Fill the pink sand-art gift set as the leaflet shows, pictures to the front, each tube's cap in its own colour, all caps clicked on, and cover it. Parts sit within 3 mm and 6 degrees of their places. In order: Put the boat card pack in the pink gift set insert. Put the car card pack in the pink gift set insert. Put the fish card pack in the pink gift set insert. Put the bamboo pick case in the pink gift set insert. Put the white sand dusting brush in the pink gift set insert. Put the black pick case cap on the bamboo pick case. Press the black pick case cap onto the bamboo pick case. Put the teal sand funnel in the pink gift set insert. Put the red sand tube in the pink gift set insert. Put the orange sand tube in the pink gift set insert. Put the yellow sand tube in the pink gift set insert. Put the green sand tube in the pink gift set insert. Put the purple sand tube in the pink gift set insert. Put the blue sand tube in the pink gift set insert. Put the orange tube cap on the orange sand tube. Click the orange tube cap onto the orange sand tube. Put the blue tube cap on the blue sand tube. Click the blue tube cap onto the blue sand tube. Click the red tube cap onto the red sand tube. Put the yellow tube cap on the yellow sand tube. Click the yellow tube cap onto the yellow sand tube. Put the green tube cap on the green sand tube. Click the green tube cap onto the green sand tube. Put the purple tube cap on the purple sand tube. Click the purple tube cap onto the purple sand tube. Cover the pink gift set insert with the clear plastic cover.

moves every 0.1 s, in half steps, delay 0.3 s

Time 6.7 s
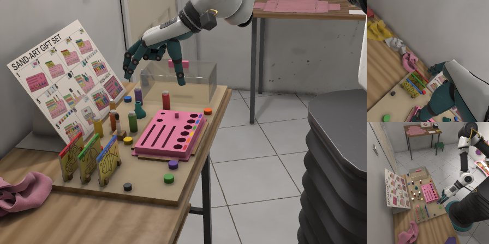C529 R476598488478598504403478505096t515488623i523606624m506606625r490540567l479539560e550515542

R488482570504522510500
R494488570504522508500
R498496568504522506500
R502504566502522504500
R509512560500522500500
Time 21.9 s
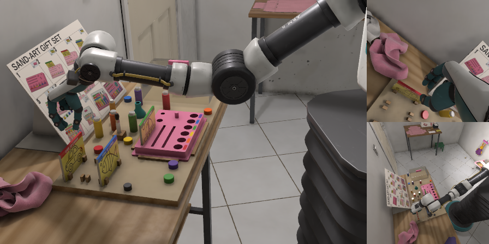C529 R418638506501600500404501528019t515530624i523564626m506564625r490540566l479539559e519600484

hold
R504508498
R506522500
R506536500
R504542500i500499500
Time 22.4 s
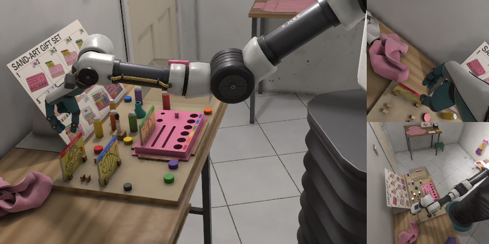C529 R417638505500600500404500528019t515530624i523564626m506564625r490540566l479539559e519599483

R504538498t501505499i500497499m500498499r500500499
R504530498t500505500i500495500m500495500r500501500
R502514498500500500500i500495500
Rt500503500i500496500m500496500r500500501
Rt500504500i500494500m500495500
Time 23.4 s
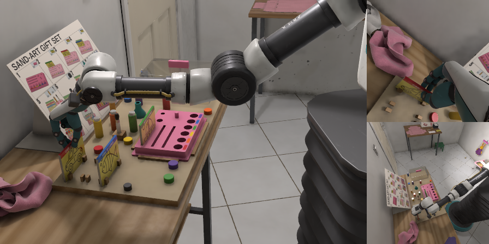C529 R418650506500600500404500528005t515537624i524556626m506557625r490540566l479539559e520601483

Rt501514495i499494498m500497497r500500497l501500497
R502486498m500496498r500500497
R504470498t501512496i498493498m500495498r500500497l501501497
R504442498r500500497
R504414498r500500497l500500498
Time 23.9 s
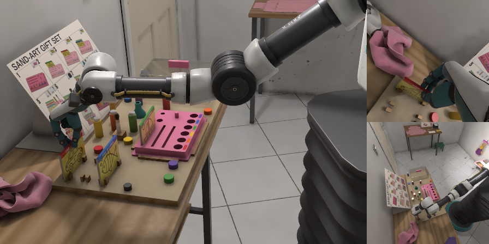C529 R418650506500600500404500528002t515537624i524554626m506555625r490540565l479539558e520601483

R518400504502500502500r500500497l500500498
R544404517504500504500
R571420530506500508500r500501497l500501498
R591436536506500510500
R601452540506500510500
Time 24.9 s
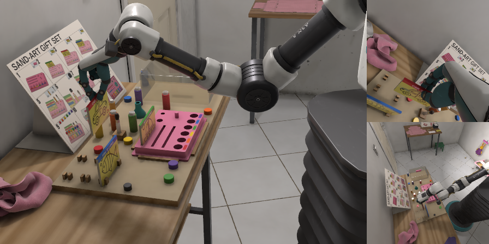C529 R439620515491599506405489528002t515538624i524554626m507555625r490541557l478541552e537613498

R591508534506500508500
R577522528506500508500
R564534521504500506500
R552546517504498506500
R534564509
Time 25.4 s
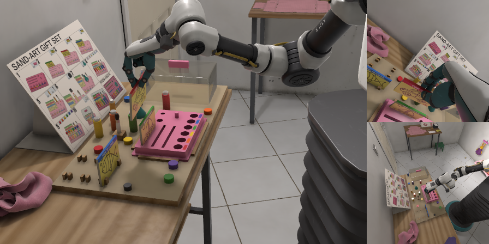C529 R465619527481598512406479528002t515538624i524554626m507555625r490542556l478542551e569610528

R518580502
R504574498
R498552498
R498526498
R500508498
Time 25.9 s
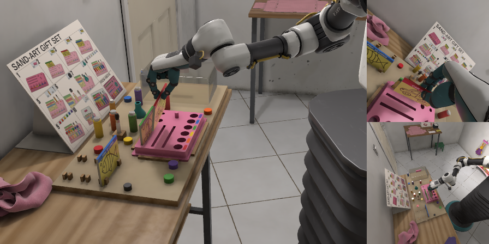C529 R476633531477596514407474527002t515538624i524554626m507555625r490542556l478542551e587599540

R500498498t502511496r500501500
hold
hold
hold
hold
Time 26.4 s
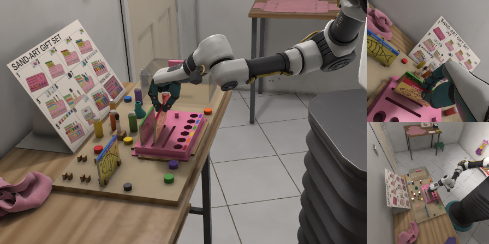C529 R476640531477596514407474527002t515538624i524554626m507555625r490542556l478542551e589606534

R496498498
hold
hold
hold
R500496496500500502500
R500496496500502504500
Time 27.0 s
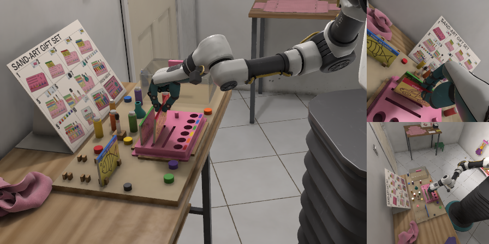C529 R476640531477596514407474527002t515538624i524554626m507555625r490543556l478542551e588607533

R500498496500502508500
R500498496500502510500
R502498498500502510500
R502498498500502508500
R502500498500502508500
R500502496
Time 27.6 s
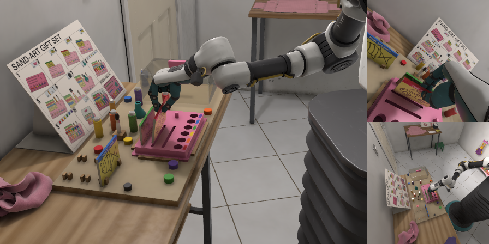C529 R476640531473595514409470528002t515538624i524554626m507555625r490543556l478542551e590607533

R500508498
R500510498
R502508498
R504504496
R504502496
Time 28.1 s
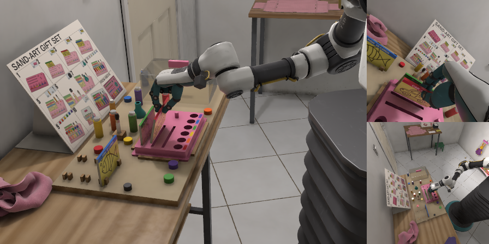C529 R476641531468594514411465529002t515538624i524554626m507555625r490543556l478542551e592608532

R500500496500500498500t503511497m499494497
R496498496498500494500
R490496498496502490500
R486496500496502486500
R482496500496500484500
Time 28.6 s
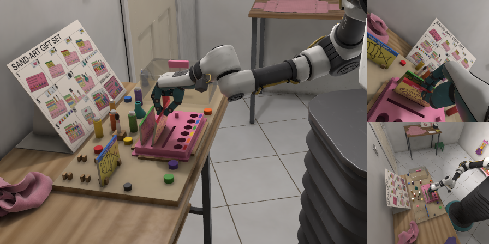C529 R477643531468594514411465529002t515538624i524554626m507555625r490543556l478542551e593609531

R484498500496500484500
R484498500496500484500
R486498500494500484500
R486498500494500486500
R488500502494500488500
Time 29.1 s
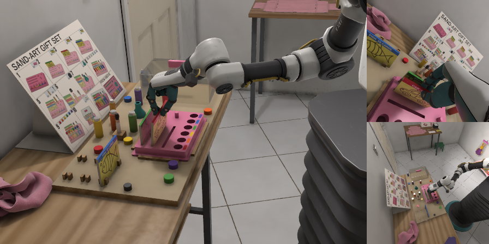C529 R474643531480597511408477531002t516537624i524554626m506554625r490543556l478542551e586611530

R492502502494500494500
R498502504494500498500
R502504504494500502500
R502506504494500502500
R502508504496500502500
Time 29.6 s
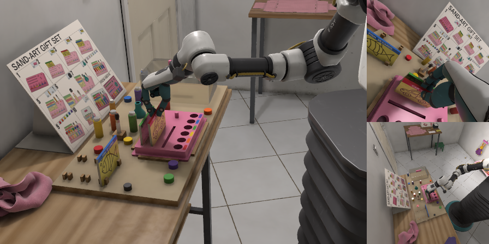C529 R472644532490599506406489532002t516537624i524554626m506554625r490543556l478542551e579611529

R502508502496500502500
R502510502
R500510500
R500510498
hold
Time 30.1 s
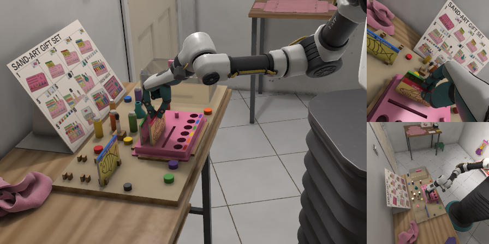C529 R472646533489599502406489532002t516537624i524553626m506554625r490543556l478542551e580609531

hold
R500498498
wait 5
R500500498
Rt501511496m500495497
hold
hold
Rt501506499i499496499m499497499
Rt500501500i500499500m500499500
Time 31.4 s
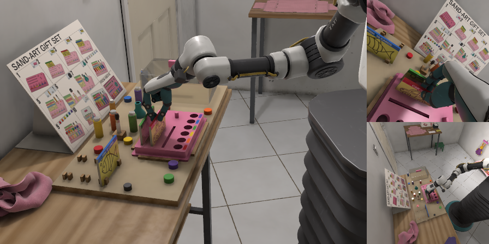C529 R472648533489599501406489532002t515538624i524554626m507555625r490543556l478542551e581610531

Rt500498500i500502500m500502500
R500496498t500496500i500506501m500504500
R500484498t500494500i500510500m500506500r500499502l500499501
R500468498t500496500i500508499m500505500r500497503l500498504
R500460498t500499500i500502499r500497504l501497504
R500462498i500499499r500499506l501499505
R500474498r500500505
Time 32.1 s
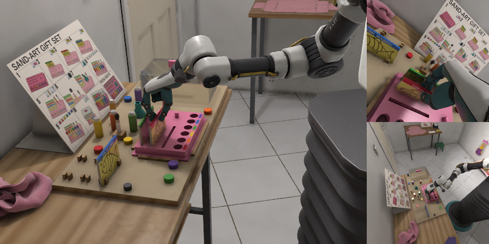C529 R472648533489599501406489532011t515533624i524560627m506559625r490543557l478541551e581609531

Rr500500504l501500503
Rl500500502
Rr500500502l500500502
hold
B499499501
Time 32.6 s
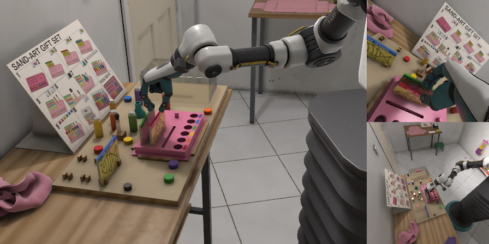C529 R472641533489599501406489532015t515532624i524561625m506562625r490540564l479539557e581604536

B496495505
B492488509
B488482513
B484476517
B482472520
R502496498 B480469522
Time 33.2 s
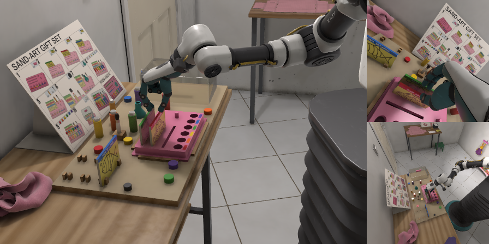C529 R472641533489599501406489531015t515532624i524561625m506562625r490540566l478539559e581604538

B480468523
B480468523
B480470522
B482472520
B485477517
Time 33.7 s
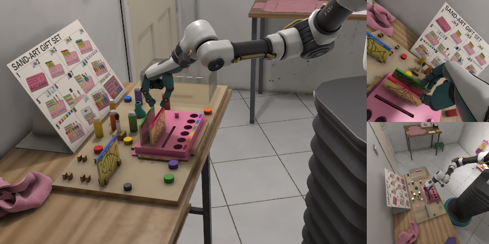C529 R473641541489599500403489524015t515532624i524561625m506562625r490540566l478539559e580604553

B488482513
B492488509
B496494504
hold
hold
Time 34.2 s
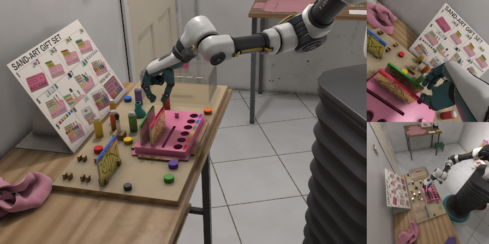C529 R473641547489599499402489517015t515532624i524561625m506562625r490540566l478539559e579605566

hold
hold
hold
hold
hold
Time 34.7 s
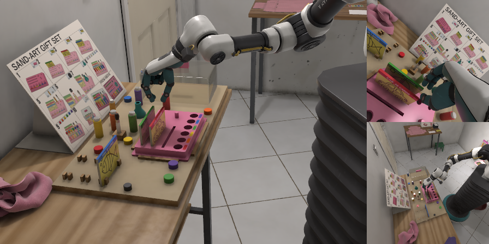C529 R473641547489599499402489516015t515532624i524561625m506562625r490540566l478539559e579605568

hold
R492490486t500499500i500501500
R483486472
R467484449500504498500
R456484429500506494500
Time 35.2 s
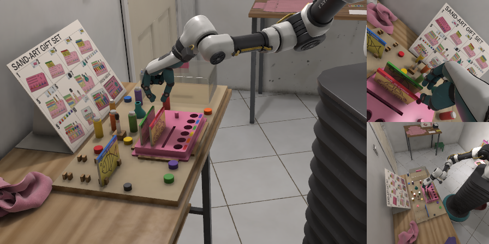C529 R473641548489599499402489516015t515532624i524561625m506562625r490540566l478539559e579604568

R444484413500506494500
R442486407502506494500
R442490407502506494500
R442492407500506494500
R442494407500506494500
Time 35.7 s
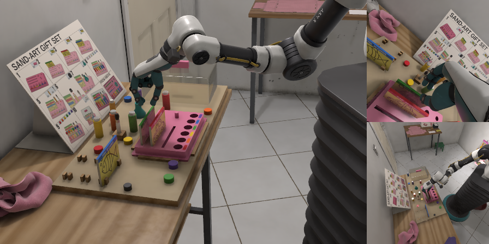C529 R466638537491600499402491519016t515531624i524562625m506562625r490540566l478539559e567619544

R444494407500506494500t500499500i500502500m500502500
R446496411502506494500
R450500417502506496500t500499500i500501500
R461504435500504498500
R477506457
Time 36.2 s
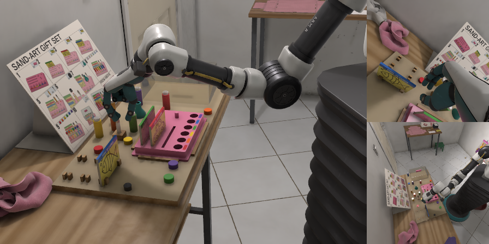C529 R450637512498600500403498524017t515531624i524563625m506562625r490540566l478539559e549619511

R490504482500500500500
hold
R502496498
hold
hold
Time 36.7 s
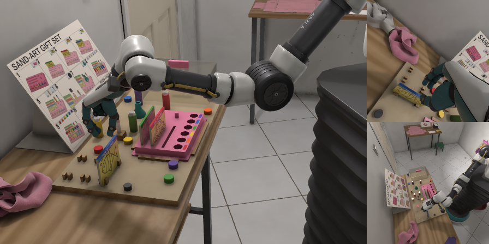C529 R441638498500600500404500527019t515530625i524564625m506564625r490540566l478539559e541613497

hold
hold
R504496502
hold
R504496502
hold
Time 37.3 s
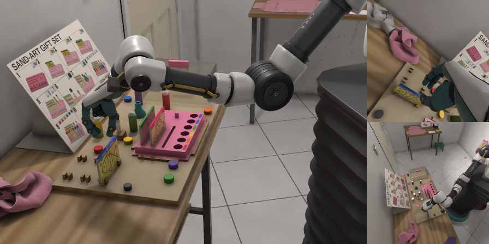C529 R441638498500600500404500527019t515530625i524564625m506564625r490540566l478539559e541613497

hold
hold
R506506498500502500500
R506520498
R506536498
R504542498t500501500
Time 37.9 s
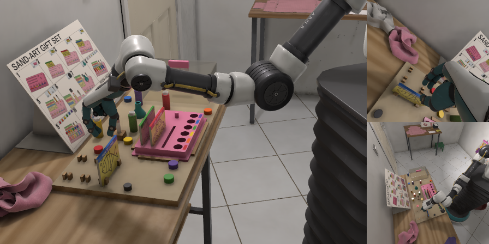C529 R441638499500600500404500527019t515530625i524564625m506564625r490540566l478539559e541613497

R504540498t501506499i500498500m500498500r500500499
R504530498t500505500i500496500m500496500r499500500
R504514498t500505500i500496500m500495500r500500501
R502504498t500503500i500495500m500495500r500500501
Rt500504500i500495500m500495500
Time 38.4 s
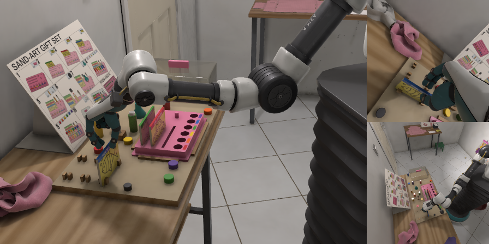C529 R442648498501600500404501528015t515533624i524563625m506563625r490540566l478539559e544615498

Rt500504500i500495500m500495500
Rt500504500i500495500m500495500
Rt500501500i500499500m500499500
Rt500506498i499498499m500498498r500500499
Rt501511496i499497498m499496497r500500497l501500497
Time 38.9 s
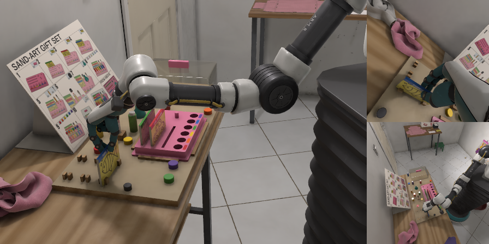C529 R442650498500600500404500528004t515537625i524556626m507556626r490540566l478539559e544615498

Rt501513495i499495498m499494497
R502486500t501511496r500500497
R502470500t501511496i499494498r500500497l501500498
R504442500500502502500r500500497l501500498
R508414500r500500497l500500498
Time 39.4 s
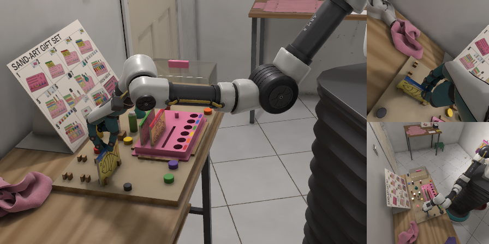C529 R442650498500600500404500528002t515539624i524556625m506556625r490540564l479539557e544615498

R522400511504500504500r500500497l500500498
R541402525506500508500
R563420541508500512500r500501497l500501498
R579438552508500512500
R589456560508500512500
